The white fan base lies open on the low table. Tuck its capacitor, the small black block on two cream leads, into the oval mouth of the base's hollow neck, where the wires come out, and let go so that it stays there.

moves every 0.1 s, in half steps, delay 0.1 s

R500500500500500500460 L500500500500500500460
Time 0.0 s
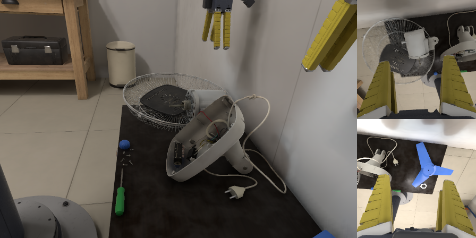C527 R557526324500600500516500401110e482446287 L532538452500600500515500401110e447470440

R487508507502500496460 L493502487501504494460
R468518517503500490460 L485506468500508482460
R445530524506500485500 L473512449499512474500
R430540535508500481460 L467516434499514470460
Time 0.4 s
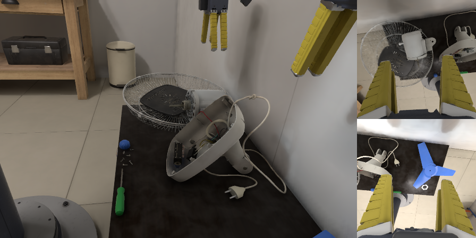C527 R551529327507600502516501401093e476453280 L529539446511599500510498400096e436477438

R421548538508500481460 L466522424500516468460
R421550540508500481462 L469528420500516466460
R423550540510500481500 L474536423500516466464
R423552538510500481500 L478542425500516466500
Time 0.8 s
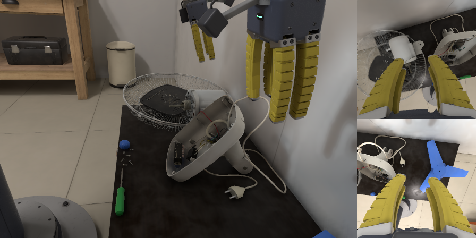C527 R534540336522597508516504401042e460465272 L522545429535594497497498400043e415486436

R423554540508500481500 L488552430500516466500
R425554540508500481500 L497562437500516466500
R429556540508500481500 L507566451498516466500
R431560541508500481500 L516566466498516466500
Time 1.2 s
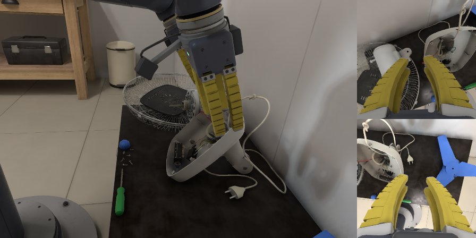C527 R518552345535593513516508402042e445475272 L521558415556582491485500401035e405489435

R433564541508500481500e432538515 L519558478499516470500
R438568537508500479500e435534521 L517544488501512476500
R443574538508500479500e436534533 L512526497500508484500
R451578539508502479500e438532548 L506510501
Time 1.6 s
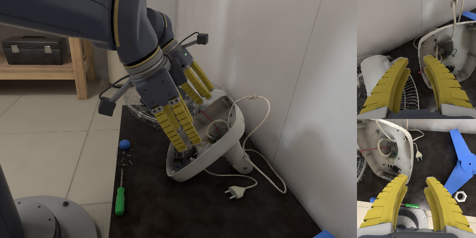C527 R504567354549585518518511402042e430483277 L525568412569571485476503403035e408488437

R466580534508502479500 L502504502
R483580528506500481500
R496570522506500483500
R506554515506500485500
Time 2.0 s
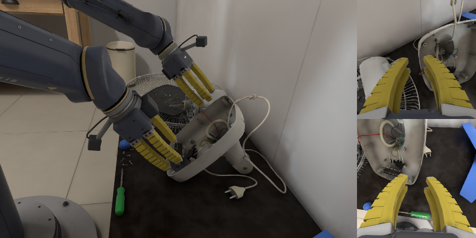C527 R500584361561576522519514403042e421488292 L525568412569571485476503403035e408488437

R506534505503500490500
R504514500
hold
hold
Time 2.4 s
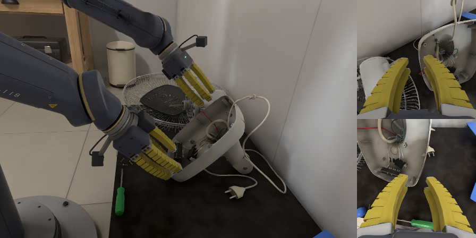C527 R500588362564573524520514403042e420489298 L525568412569571485476503403035e408488437

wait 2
R502500498
R502500498
R502500498
hold
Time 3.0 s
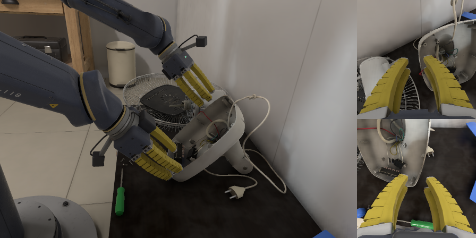C527 R501588361564573523520514403042e420489298 L525568412569571485476503403035e408488437

hold
L500502498
L509510489
L518518480500498498500
L522520482
L519520492
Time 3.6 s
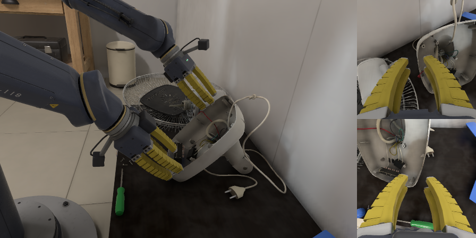C527 R501588361564573523519514403042e420489298 L528571409570570485477503403035e413487433

L516516498
L512512497
L506506499
hold
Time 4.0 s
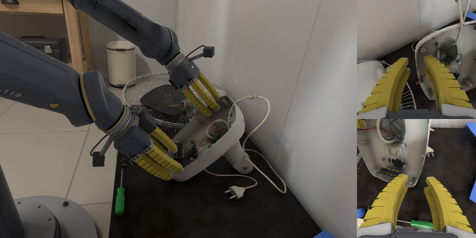C527 R501588361564573523520514403042e420489298 L531574408570570485477503403035e418486431

hold
L500502500500500500465
hold
L500500500
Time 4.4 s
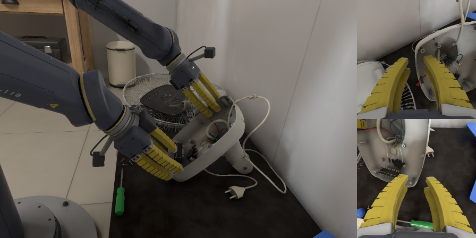C527 R501588361564573523520514403042e420489298 L531574408570570485477503403035e418486431

hold
hold
hold
hold
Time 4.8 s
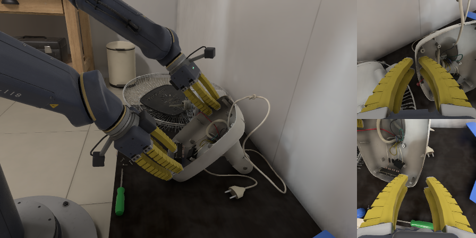C527 R501588361564573523520514403042e420489298 L531574408570570485477503403002e418486431

hold
hold
Le510494519
Le515492530
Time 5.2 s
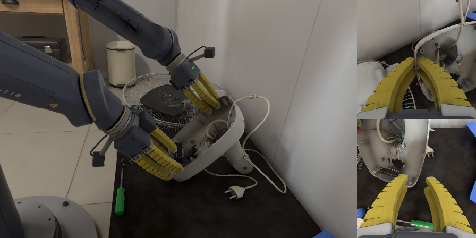C527 R501588361564573523520514403042e420489298 L531574408570570486477503403000e419486433

Le515490530
Le515490528
Le515490526
Le515490524
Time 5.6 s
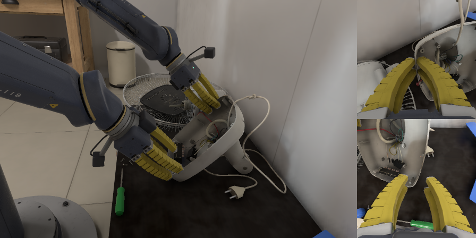C527 R501588361564573523520514403042e420489298 L531574408570570486477503403000e422484438

L498502498500500502500e514492520
L494500495500498502500e502498504
L489502491500494500500e483508486
L480502484500488500500
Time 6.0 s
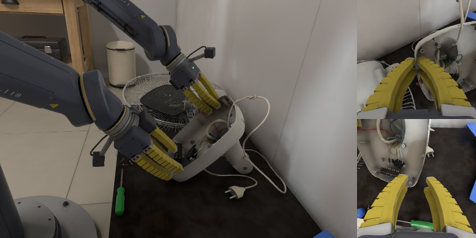C527 R501588361564573523520514403042e420489298 L530574408570570486478503402000e421484440

L472500477500484500500
L465500470500480500500
L459502467500476500500
L457502467502474500500
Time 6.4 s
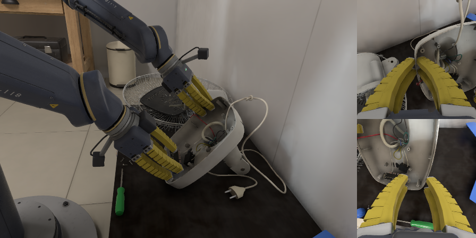C527 R501588361564573523520514403042e420489298 L524574403571570495491502400000e410489427

L459502467502476500500
L463502470502478500500
L469502474502482500500
L478502481502486500500e482500460
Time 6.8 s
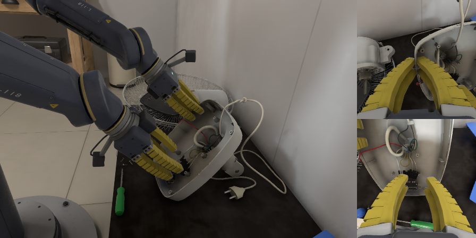C527 R501588361564573523520514403042e420489298 L515574396571570507508502400000e400491411

L487502489500492502500
L495500493
hold
L500502498500500500500
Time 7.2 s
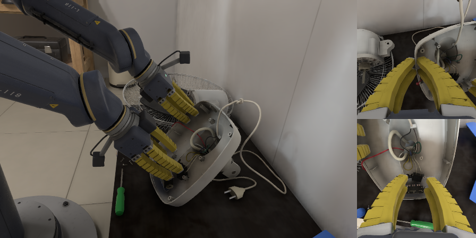C527 R501588361564573523520514403042e420489298 L513574394570571511513503401000e399491409

hold
hold
R514512498502500498500
R528526497502500496500
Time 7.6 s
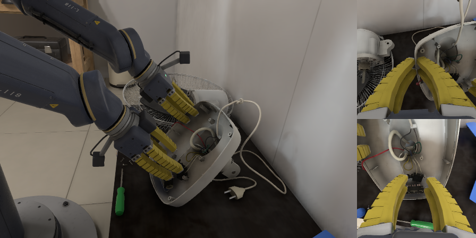C527 R501589361564573524520514403042e421489299 L513574394570571511513503401000e399490409

R530528501
R521524508
R515520508
R511516505
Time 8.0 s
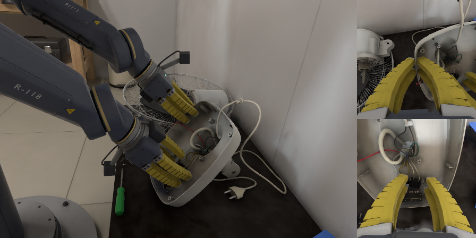C527 R507594362565572524520515403042e427487310 L513574394570570511513503401000e399490409

R508512503
R506508503500500502500
hold
R502502500
